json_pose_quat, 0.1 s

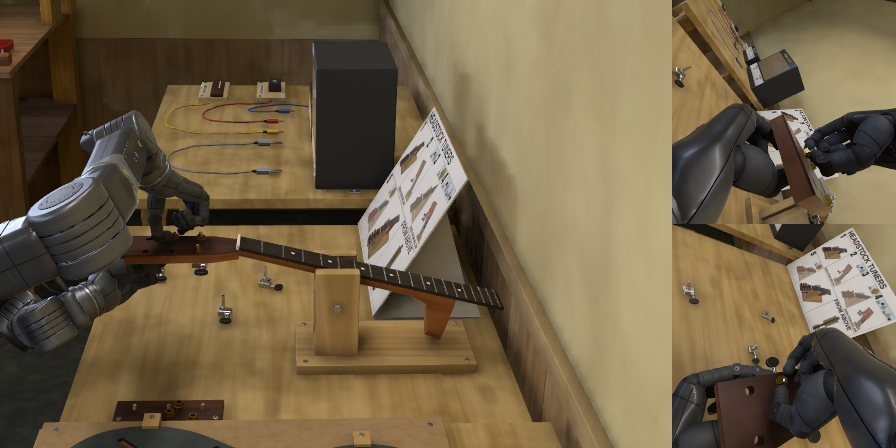R 508 46 194, 0 -1 -100, 81 58 -1, 7, tips 18 31 106, 18 63 108, 6 43 74, -10 40 66, -21 39 60. L 498 51 172, 94 -19 28, -20 -98 0, 5, tips 15 -32 124, 15 -60 125, 7 -45 63, -10 -43 56, -22 -42 51. Base. Camera 295 -1468 865, 28 88 -39, 96 -30 2
{"right": {"position": [0.508, 0.046, 0.194], "rotation": [0.001, 0.458, 0.889, -0.003], "gripper": 0.007, "thumb": [0.018, 0.031, 0.106], "index": [0.018, 0.063, 0.108], "middle": [0.006, 0.043, 0.074], "ring": [-0.010, 0.040, 0.066], "little": [-0.021, 0.039, 0.060]}, "left": {"position": [0.498, 0.051, 0.172], "rotation": [0.079, 0.595, -0.059, 0.798], "gripper": 0.005, "thumb": [0.015, -0.032, 0.124], "index": [0.015, -0.060, 0.125], "middle": [0.007, -0.045, 0.063], "ring": [-0.010, -0.043, 0.056], "little": [-0.022, -0.042, 0.051]}, "base": [0.000, 0.000, 0.000]}

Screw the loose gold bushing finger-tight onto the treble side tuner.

{"right": {"position": [0.509, 0.048, 0.194], "rotation": [0.000, 0.242, 0.970, 0.001], "thumb": [0.017, 0.032, 0.106], "index": [0.018, 0.062, 0.108], "middle": [0.006, 0.044, 0.074], "ring": [-0.010, 0.040, 0.065], "little": [-0.022, 0.040, 0.059]}, "left": {"position": [0.498, 0.052, 0.173], "rotation": [0.080, 0.594, -0.057, 0.798], "gripper": 0.000, "thumb": [0.022, -0.052, 0.117], "index": [0.018, -0.042, 0.119], "ring": [-0.011, -0.043, 0.056], "little": [-0.021, -0.041, 0.051]}}
